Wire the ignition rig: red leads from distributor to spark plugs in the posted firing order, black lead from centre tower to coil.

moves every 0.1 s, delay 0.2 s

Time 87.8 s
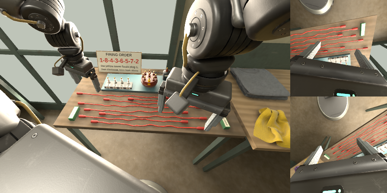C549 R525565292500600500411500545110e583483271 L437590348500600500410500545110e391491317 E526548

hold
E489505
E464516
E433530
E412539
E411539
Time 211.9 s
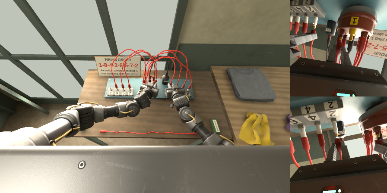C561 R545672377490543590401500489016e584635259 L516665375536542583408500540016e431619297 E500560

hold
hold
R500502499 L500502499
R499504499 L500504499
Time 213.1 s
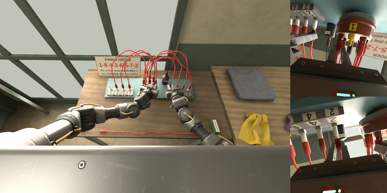C561 R545675377490542590401500489016e582635260 L516668375536542583408500540016e433620296 E500560

R500510500 L500510500
R500517500 L500517500
R500522500 L500522500
R500524500 L500524500
R500525500 L500525501
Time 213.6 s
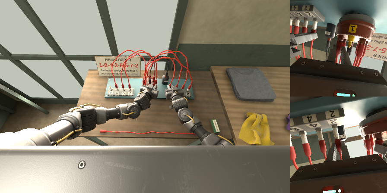C561 R545677378490541591401500489016e582636261 L516670375536541584408500540016e434621296 E500560

L500524501
hold
hold
R500510500 L500510500
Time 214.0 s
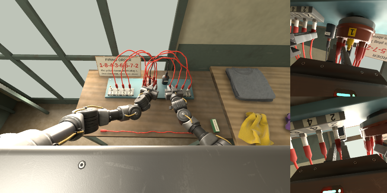C560 R545678379491538592401500490016e581636263 L517671377536538585408500539016e437622297 E500560

R500501500 L500501500e489496506
R500499500 L500499500495501502500
L500498500
hold
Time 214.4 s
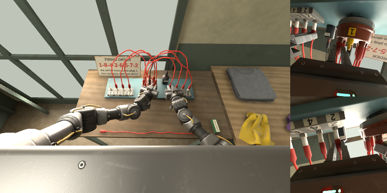C561 R545678376490542590401500489016e581635259 L516671374536542583408500540016e434621294 E500560

hold
R500498499500500500510 L500498500500500500510
R500498499500500500508 L500498500500500500508
R500499499
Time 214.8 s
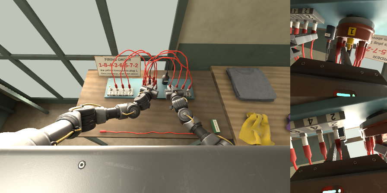C561 R545678376490543590401500489016e581635259 L516671374536543583408500540016e433621295 E500560

hold
R500500498 L499500498
R500498495 L498499495
R501496489 L496496490
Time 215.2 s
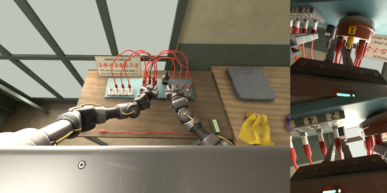C561 R545677377490543590401500489024e582635259 L516670375536543583408500540024e433620296 E500560

R502493483 L493493484
R502492478 L491491480
R502492477 L491492478
R502493480e511500484 L492493482
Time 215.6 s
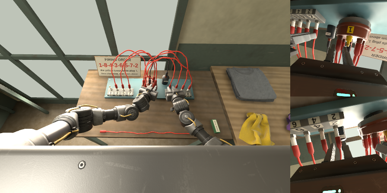C561 R545676371490543590401500489024e583636255 L514668370536543583408500540024e430621295 E500560

R502495486 L494496486
R502498491 L496498492
hold
R500500499
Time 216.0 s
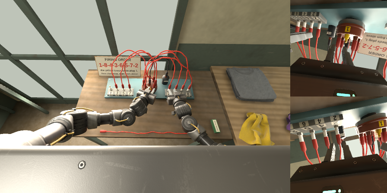C561 R546673364490543590401500489024e587636249 L511666363536543583408500540024e424622292 E500560

hold
hold
B496500500
B483500500
B467500500
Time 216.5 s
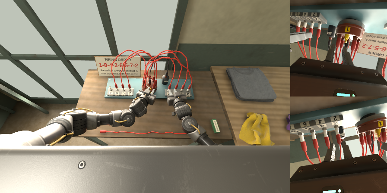C561 R546673364490543590401500489024e588636248 L511666363536543583408500540024e424623292 E500560

B456500500
B455500501
B463500501
B478500500
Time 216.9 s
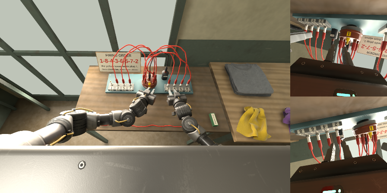C561 R546673364490543590401500489024e588636251 L511666363536543583408500540024e424622294 E500560

hold
hold
hold
hold
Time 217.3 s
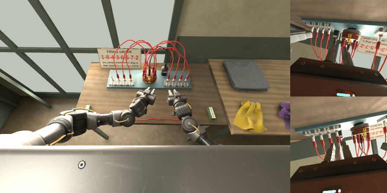C561 R546673364490543590401500489024e588636248 L511666363536543583408500540024e424623292 E500560

hold
hold
hold
hold
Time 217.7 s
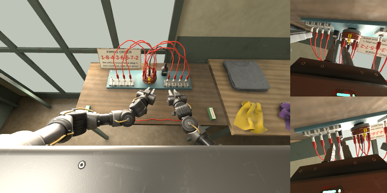C561 R546673364490543590401500489024e588636249 L511666363536543583408500540024e424623293 E500560

hold
hold
hold
R501500498499500499500 L497501498500501503500
